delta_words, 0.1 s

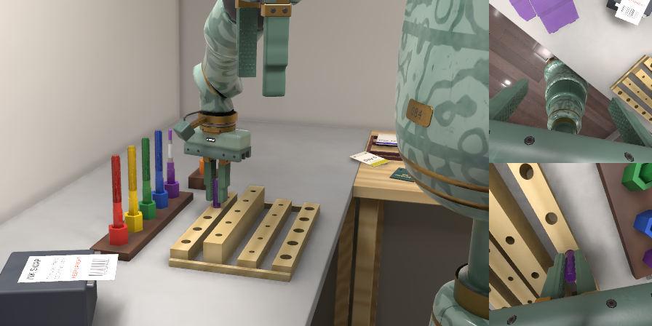R -43 387 1143, -1 100 0, -89 0 45, 13. L 17 100 678, 0 100 0, -21 0 98, 110. Base. Camera 1238, 0 28 96, 100 -2 0

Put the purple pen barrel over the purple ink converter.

R up 6 ccw 2 close 4 L right 0 B500500500
